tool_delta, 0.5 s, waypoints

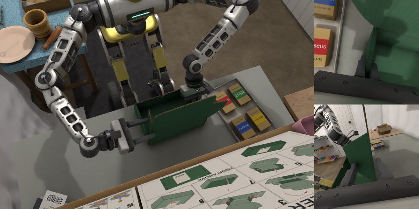R -25 865 316, 90 22 37, 38 0 -92, 51. L 174 988 449, 17 86 -48, -93 -2 -37, 9. Base. Camera 1821, 1 90 43, 100 -1 0

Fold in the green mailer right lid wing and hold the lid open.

R551506515500500500486 L495500507503500500491 B500500500
